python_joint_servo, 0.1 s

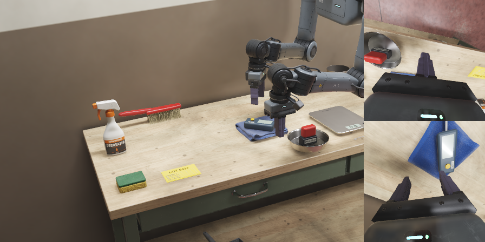R joints 1 4 -36 111 12 -110 61, 359 -49 119, 0 1 -100, 59 81 1, 74. L joints -2 -8 15 114 -21 -112 -76, 396 283 123, -1 0 -100, 99 17 -1, 0. Torso joints 629. Camera 920 1591 843, -13 -90 -42, -98 18 -8
right.servo_j([0.020, 0.061, -0.631, 1.940, 0.202, -1.922, 1.070])
right.gripper.move(0.074)
left.servo_j([-0.029, -0.141, 0.261, 1.991, -0.364, -1.954, -1.329])
left.gripper.move(0.000)
torso.move(0.629)

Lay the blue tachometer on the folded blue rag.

right.servo_j([-0.028, 0.100, -0.580, 2.019, 0.205, -1.948, 1.022])
left.servo_j([-0.029, -0.140, 0.261, 1.992, -0.364, -1.954, -1.328])
